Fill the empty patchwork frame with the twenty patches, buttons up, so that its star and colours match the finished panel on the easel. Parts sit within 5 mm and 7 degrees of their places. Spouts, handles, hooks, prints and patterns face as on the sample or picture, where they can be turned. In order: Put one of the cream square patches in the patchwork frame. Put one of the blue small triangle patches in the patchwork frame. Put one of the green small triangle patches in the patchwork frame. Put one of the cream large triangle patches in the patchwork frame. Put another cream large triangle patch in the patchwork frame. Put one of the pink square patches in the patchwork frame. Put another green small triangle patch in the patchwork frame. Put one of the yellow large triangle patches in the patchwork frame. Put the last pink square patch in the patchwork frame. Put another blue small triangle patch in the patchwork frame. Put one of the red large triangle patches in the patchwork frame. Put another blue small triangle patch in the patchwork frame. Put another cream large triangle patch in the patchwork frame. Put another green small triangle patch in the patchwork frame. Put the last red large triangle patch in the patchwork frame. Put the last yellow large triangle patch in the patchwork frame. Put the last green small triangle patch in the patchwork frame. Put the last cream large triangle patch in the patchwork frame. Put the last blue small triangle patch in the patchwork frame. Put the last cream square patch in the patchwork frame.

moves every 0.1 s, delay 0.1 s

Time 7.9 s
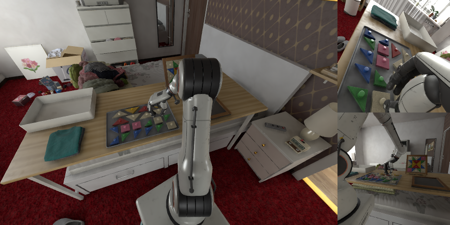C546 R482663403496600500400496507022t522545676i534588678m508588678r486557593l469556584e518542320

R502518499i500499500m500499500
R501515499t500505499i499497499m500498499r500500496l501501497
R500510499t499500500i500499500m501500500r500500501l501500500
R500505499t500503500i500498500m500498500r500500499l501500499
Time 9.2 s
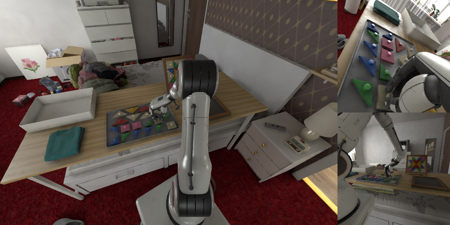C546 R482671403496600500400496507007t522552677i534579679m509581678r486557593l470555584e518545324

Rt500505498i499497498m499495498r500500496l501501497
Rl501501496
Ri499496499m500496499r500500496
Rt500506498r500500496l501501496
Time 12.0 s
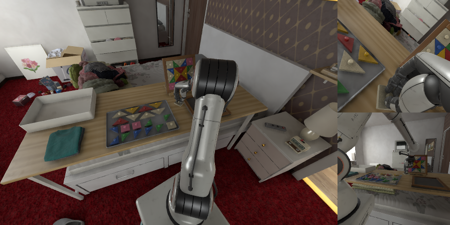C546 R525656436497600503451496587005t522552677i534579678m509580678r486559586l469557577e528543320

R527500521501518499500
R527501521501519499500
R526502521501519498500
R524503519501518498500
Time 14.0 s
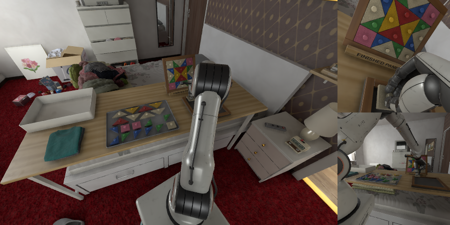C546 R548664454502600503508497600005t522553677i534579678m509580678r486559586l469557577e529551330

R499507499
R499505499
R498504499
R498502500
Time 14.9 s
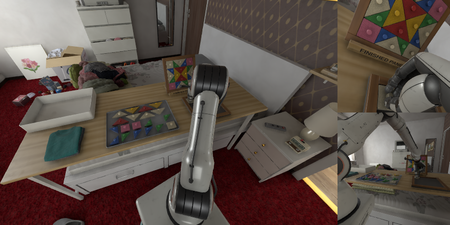C546 R547669454503600503508497600007t522552677i534579678m509580678r486559586l469557577e529552332

R500501498t500496500i500504500m500504500
R500500498t500494500i500504500m500504500
R500498498
Rt500494501
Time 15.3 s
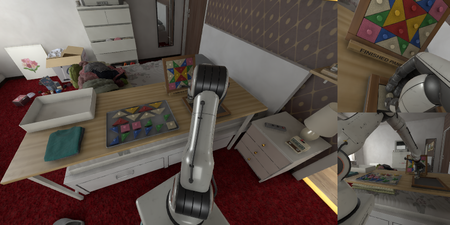C546 R547669454503600503508497600014t522549676i534584678m509585678r486559586l469557577e529552332

R500498499
Rt501500500r500500502l500500502
Rt500501500
Rt500502500
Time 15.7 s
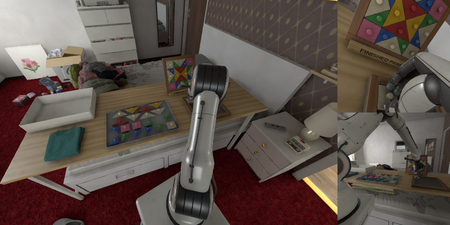C546 R547669454503600502508497600018t522546677i534585678m509586678r486559588l469557579e529552332

Rt500502500
hold
R500497499t500498500i500503500m500503500r500499502l501499502
R500494499r500499504l501499504
R499488498i499503500m500502500r500498504l501499504
R497482496r500500503
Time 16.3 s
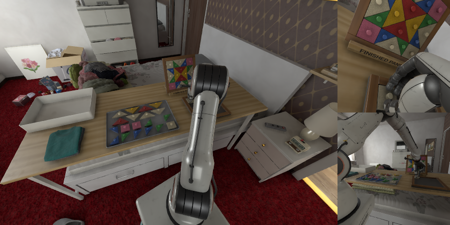C546 R547667454503600503508497600022t522545677i534587678m509588678r486558591l470556582e529551331

R492479492500499500500r500500502l500500502
R485480487
R476484480500499500500
R469491473500498500500
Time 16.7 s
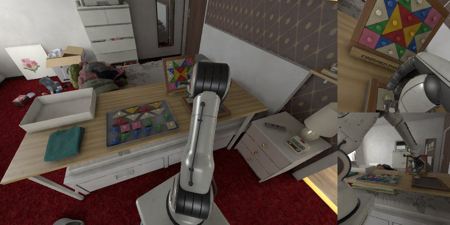C546 R542659450503600503507497600022t522545677i533588678m509588678r486557593l470556585e526545324

R463496469
R460499466500498501500
R459500465
R460500465499498500500
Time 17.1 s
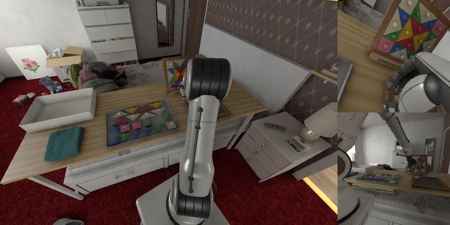C546 R525658437502600504504496600022t522545677i533588678m509588678r486557593l469556585e520538312

R458500465499498500500
R458500465499498501500
R458500465499498501500
R458500466499498501500
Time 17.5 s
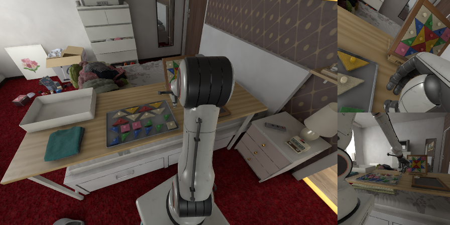C546 R508658422502600505501495600022t522545677i533588678m509588678r486557593l469556585e515534301

R458500465499498501500
R458501465499498501500
R458501466499498501500
R458502466499498500500
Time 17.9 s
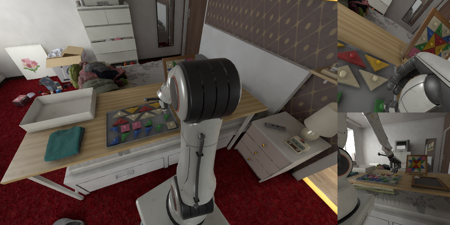C546 R489657408501600505498495600022t522545677i533588678m509588678r486557593l469556585e513531291

R458502465499498500500
R458502465499497501500
R459503466
R459505466499498501500
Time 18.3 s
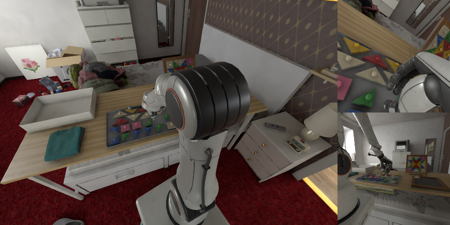C546 R471658393501600505495495600022t522545677i533588678m509588678r486557593l469556585e512530284

R459507467499498501500
R462510468499497501500
R468511473
R475510479499498501500
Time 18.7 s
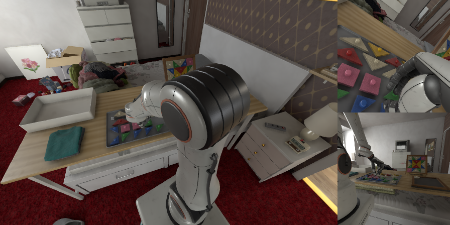C546 R453661380501600505492495600022t522545677i533588678m509588678r486557593l470556585e509530283

R484508487
R492505493
R498503498
hold
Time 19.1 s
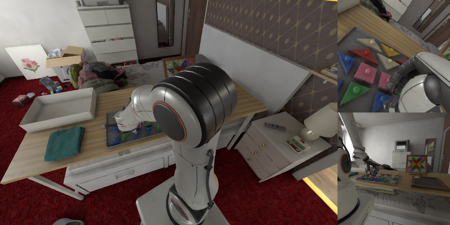C546 R447664375500600505491495599022t522545677i533588678m509588678r486557593l470556585e507530284

hold
hold
R500499499
R500500499
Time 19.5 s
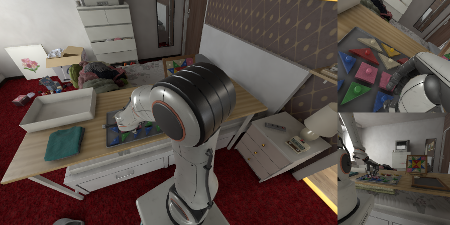C546 R447664375500600505491495599022t522545677i533588678m509588678r486557593l470556585e507530284

R500504499
R499509499t500503500i500498500m500498500
R499512499t500505499i500498499m500497499l501500499
R500513499t500502500i500498500m500498500l501500500
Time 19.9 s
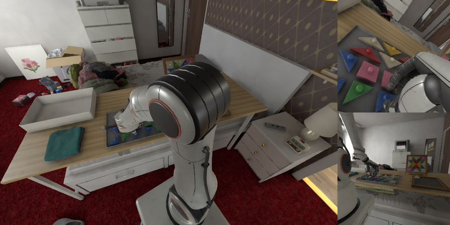C546 R447668374500600504491496599018t522547677i533587678m509587678r486557593l470556585e505531287

R501510500
R500505500
hold
hold
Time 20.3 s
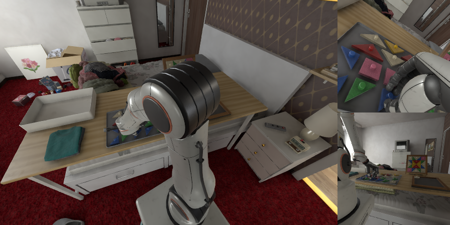C546 R446671374500600504491496599017t521547677i533586678m509586678r486557593l470556585e503532288

R501500500t500503500i500497500m500496500
Rt500505500i500495500m500494500
Rt500505500i500494500m500494500
Rt500505500i500494500m500494500
Rt500505500i500494500m500499500
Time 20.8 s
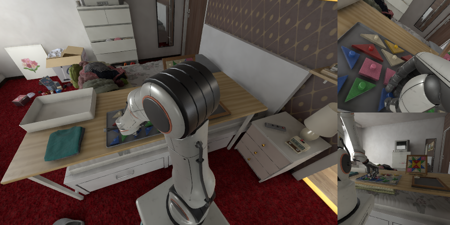C546 R447671374500600504491496599008t522551677i533581678m509581679r486557593l470556585e503532288

Rt500502499i500498499m500498499
Rt500506498i499498499m499497498r500500498l500500498
Rt500507497i499498498m499495497r500500496l500500496
Rt500507498i499497499m499496498
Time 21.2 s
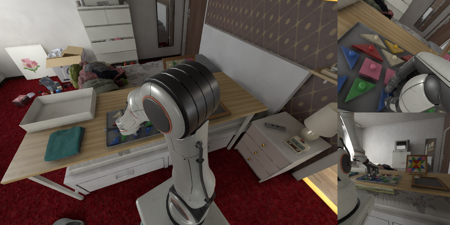C546 R447671374500600504491496599006t522552677i534579678m509580678r486557592l470556584e503532288

Rm500496499r500500496l501501496
Rr499500496l501501496
Ri500496499r499500496
Rr500501496l500501497
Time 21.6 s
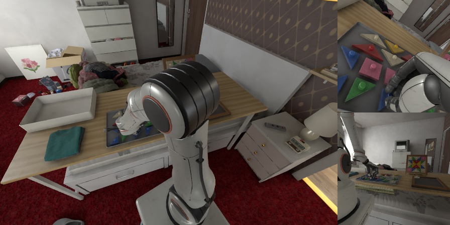C546 R447671374500600504491496599005t521553677i533579678m509579678r486557587l470557578e503532288

hold
R501496500
R501490500t500505498i499498499r499502499
R502480501
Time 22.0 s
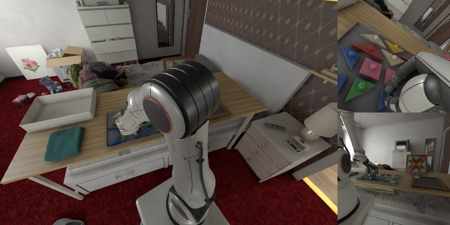C546 R447670374500600504491496599005t521553677i534578678m509579678r486558584l470558576e505531287

R505473503500502500500t500505499r499501500
R513472507500505500500m500498499r500500501l500500501
R521477512499508500500i500499500
R530485520499512500500r500500501
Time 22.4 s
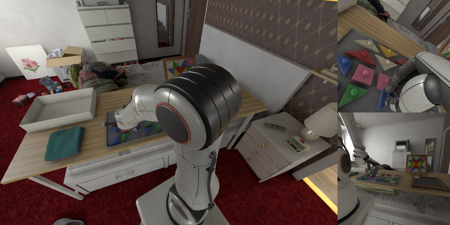C546 R450659377500600505496495600005t521552677i534578678m509579678r486559584l469558576e511530281

R537493525500515500500
R542498528500517500500
R544499528501518499500
R545499529501519499500
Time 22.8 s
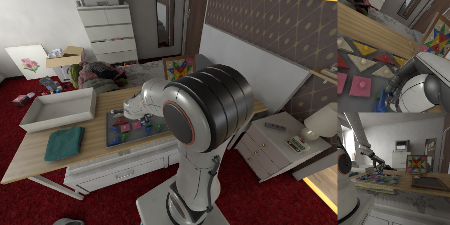C546 R467656387500600504519497598005t521553677i534579678m509579679r486559585l469558577e511530284

R545500529501519499500
R545500530501519499500
R545500529501518499500
R545500530501519499500
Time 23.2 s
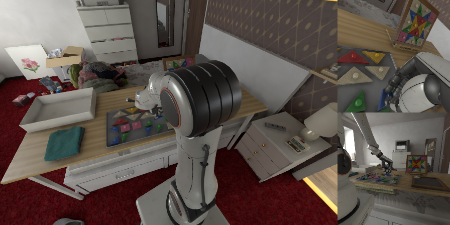C546 R486656400501600503545497589005t521553677i534579678m509579679r486559585l469558577e510531291

R545500530501519499500
R545500530501519498500
R545499529501518498500
R544499529501518499500
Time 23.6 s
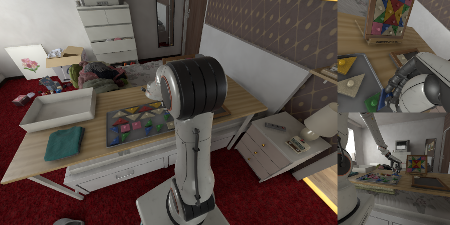C546 R506656412502600503568497573005t521553677i534579678m509579679r486559585l469558577e510534302

R545500530501519499500
R545500530500519498500
R544501529500518498500
R544502529501518499500t501504499i499497499r500500501l501499501
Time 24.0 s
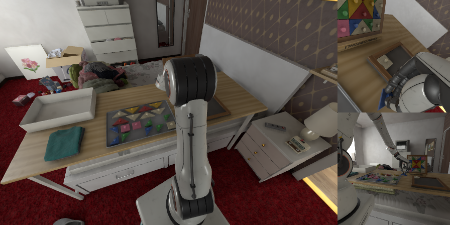C546 R525656425503600501585497552005t521553677i534579678m509579679r486559585l469558577e511540316

R545504530501519499500
R542506528501518498500
R539508525501517498500
R532508520501516499500
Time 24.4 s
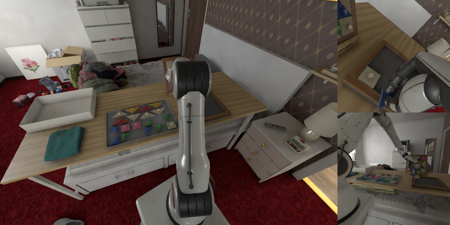C546 R544658437503600500596497527005t522552677i534579678m509579679r486559586l470557578e516551332

R523507515501512499500
R513505509501508499500
R505503504501505499500
R502500500
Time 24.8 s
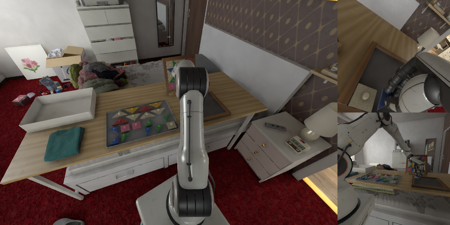C546 R553661443503600500599497511005t522552677i534579678m509579679r486559586l470557578e517558339

hold
hold
hold
R499502499500498499500
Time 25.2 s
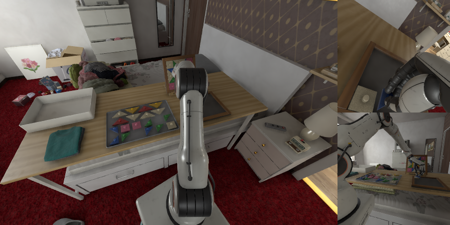C546 R553662443504600500599496510005t522552677i534579678m509579679r486559586l470557578e517558339

R499504500499496499500
R499507500499496500500
R499508499500496500500
R499508498
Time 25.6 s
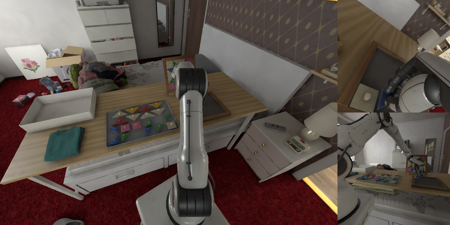C546 R553664443505600499599496515005t522552677i534579678m509579679r486559586l470557578e517558339

R499507499500499500500
R499506500
R499505500
R499503500
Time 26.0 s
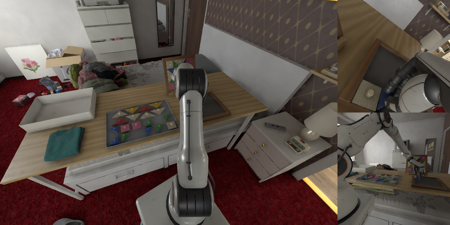C546 R553668443505600499599496517005t522552677i534579678m509579679r486559586l470557578e517559340

R498502501t500504499i500498499
R498501501t500501500i500499500m500499500
R499502499t500499500i500501500m500501500
Rt500498500i500502500m500501500
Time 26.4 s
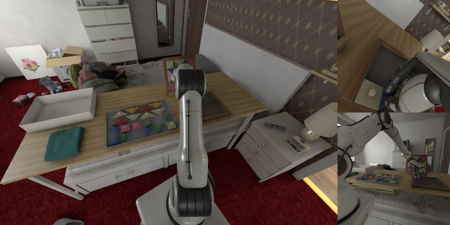C546 R552669444505600499599496516006t522552677i534579678m509580679r486559586l470557578e517560341

Rt500497500i500502500m500502500
R500501499t500496500i500503500m500503500
R500500499t500493500i500506500m500506500r500500501l500500501
R500499499m500506500r500500503l500500502
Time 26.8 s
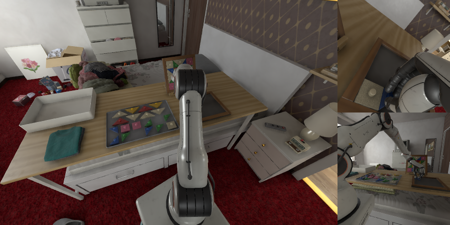C546 R552669444505600499599496516011t522550676i534583678m509583678r486559586l469557578e517560341

R500497499t500494501i500503500m500503500l501498504
Rr500500503l501498504
Rt500499500i500499500m500499499r500500503l501499503
Rt500502500r500500503l500500502
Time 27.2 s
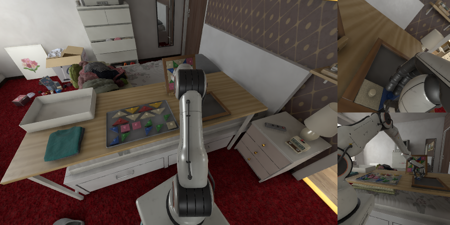C546 R552669444505600499599496516019t522545677i534585678m509586678r486558590l470555583e517560341

Rt500503500r500500503l500501502
Rr500499502
Rr500499502
Rt500498500i500503500m500502501
R499496498
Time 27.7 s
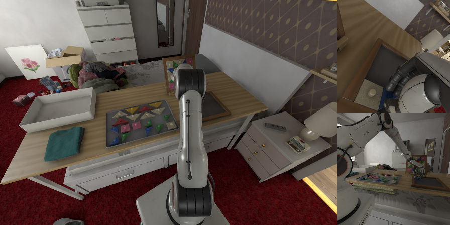C546 R552669444505600499599496516017t522547677i534585678m509586678r486557593l470556584e517560341

R499492498m500502500
R498485497
R496481495500501500500
R489480490500503500500
